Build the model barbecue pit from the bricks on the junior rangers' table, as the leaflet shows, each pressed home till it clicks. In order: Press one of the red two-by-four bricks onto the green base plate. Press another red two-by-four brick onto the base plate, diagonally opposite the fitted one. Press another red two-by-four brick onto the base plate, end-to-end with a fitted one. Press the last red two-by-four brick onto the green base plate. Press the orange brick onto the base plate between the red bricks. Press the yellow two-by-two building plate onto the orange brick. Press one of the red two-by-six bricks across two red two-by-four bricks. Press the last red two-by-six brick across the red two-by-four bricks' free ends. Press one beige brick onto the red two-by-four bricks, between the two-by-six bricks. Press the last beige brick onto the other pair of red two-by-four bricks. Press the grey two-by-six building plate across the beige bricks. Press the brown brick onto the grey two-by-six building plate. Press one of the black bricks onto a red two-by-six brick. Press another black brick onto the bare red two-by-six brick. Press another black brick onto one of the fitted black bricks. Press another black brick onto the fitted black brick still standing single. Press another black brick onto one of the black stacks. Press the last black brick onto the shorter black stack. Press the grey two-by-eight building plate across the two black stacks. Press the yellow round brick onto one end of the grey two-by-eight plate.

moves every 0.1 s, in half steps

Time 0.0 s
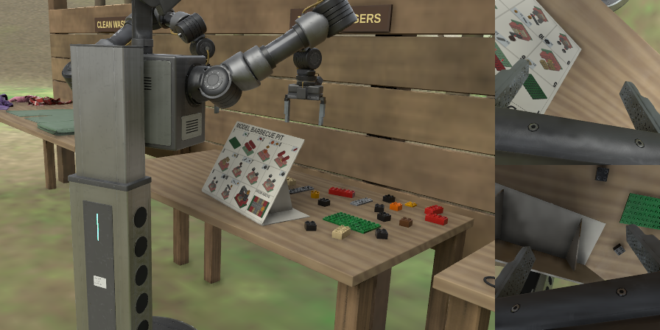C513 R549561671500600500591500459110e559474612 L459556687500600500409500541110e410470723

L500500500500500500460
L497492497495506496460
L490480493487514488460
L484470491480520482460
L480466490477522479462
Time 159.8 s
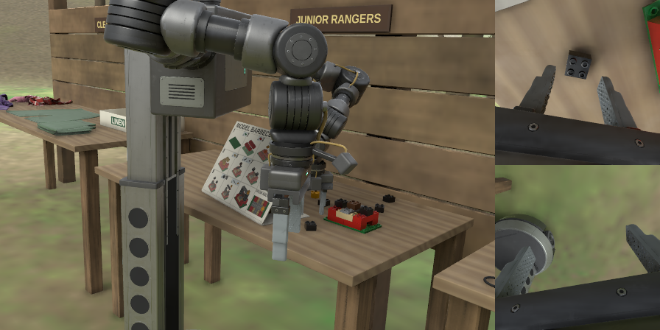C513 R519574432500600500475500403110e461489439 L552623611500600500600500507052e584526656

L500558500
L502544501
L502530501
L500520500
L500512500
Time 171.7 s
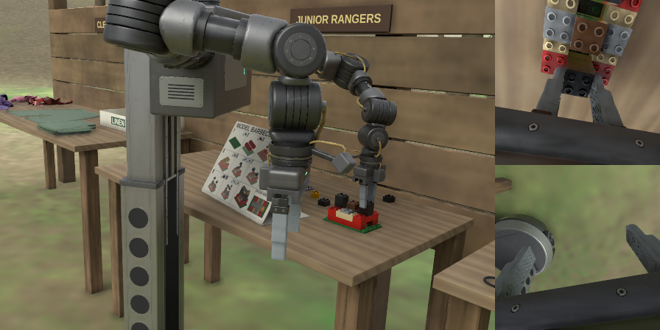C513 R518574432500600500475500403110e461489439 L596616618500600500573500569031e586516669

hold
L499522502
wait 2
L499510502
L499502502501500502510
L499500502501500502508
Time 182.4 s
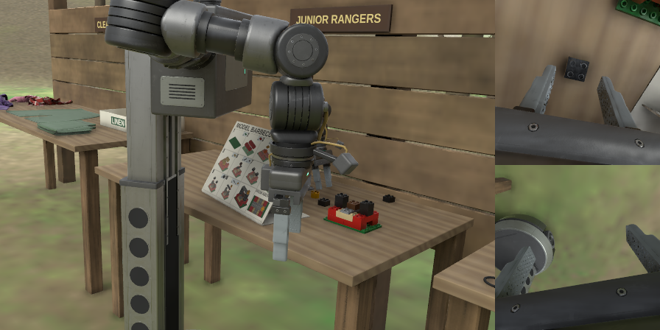C513 R519574432500600500475500403110e461490439 L572619673521595478430499428052e545512738

hold
hold
L498498499500500500500
L500500500
L500514500
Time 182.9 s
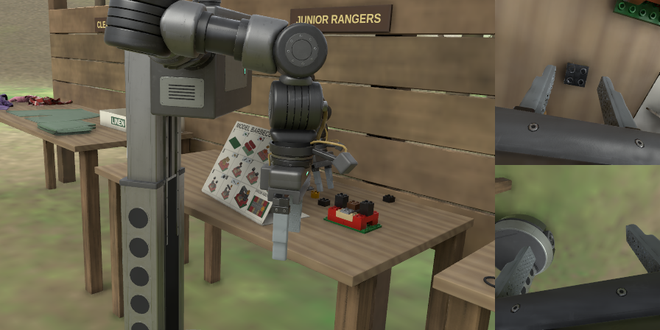C513 R519574432500600500475500403110e461490439 L573620673522595478429500430052e548512736

L498540501500496500500
L494554500500496500493
L496550501
L500534500
L500524500
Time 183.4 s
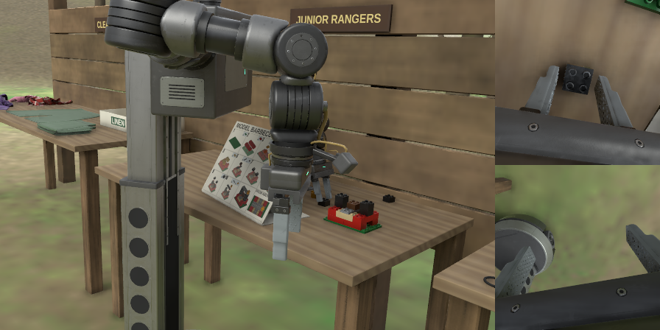C513 R519574432500600500475500403110e461490439 L572630673522595478430500429045e550518733

L498516499
hold
L500502500
hold
L500500500500500500460
L500500500500500500460
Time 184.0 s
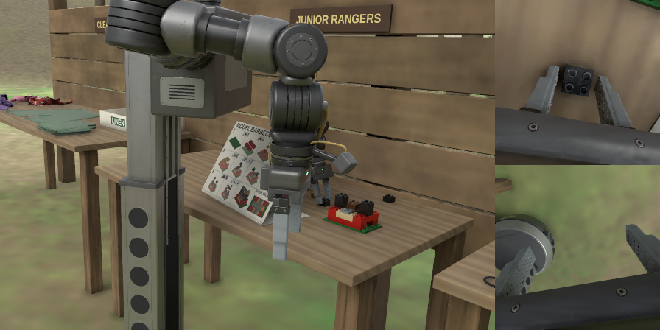C513 R519574432500600500475500403110e461490439 L572632673522595478430500429044e550519732

L500500500500500500460
L500500500500500500463
hold
hold
L501488498
L501470496
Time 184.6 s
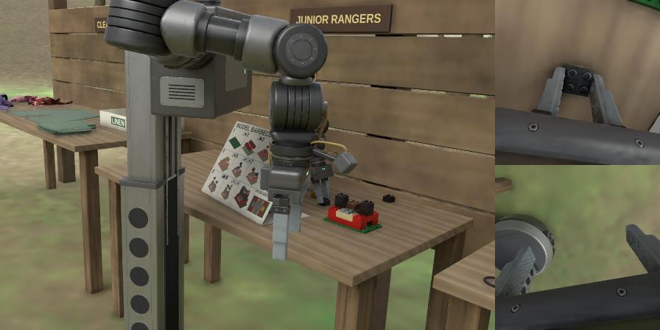C513 R519574432500600500475500403110e461490439 L572631673522595478430500429031e550519732

L504448480
L509436455500502500500
L514432429
L519436414e562480451
L520438408500502500500
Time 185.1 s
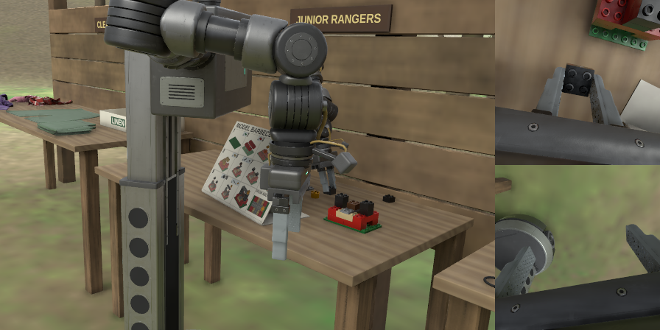C513 R519574432500600500475500403110e461490439 L575616659522595478429500429031e556514729

L520442408500504500500
L518442407
L518444409
L515456419502502501500
L513478435
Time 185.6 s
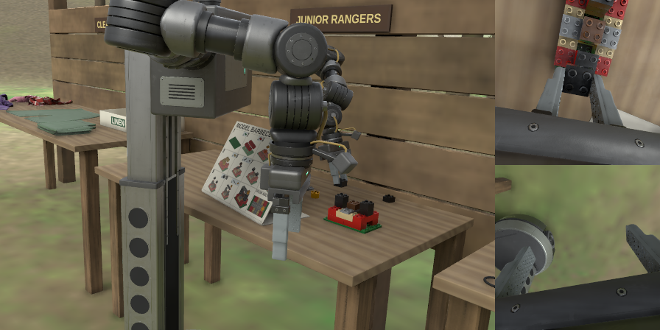C513 R519574432500600500475500403110e461490439 L579604639522595478428501431031e572509712

L507500460499502502500
L503510482e510502480
L501510496e502502492
L499508502
hold
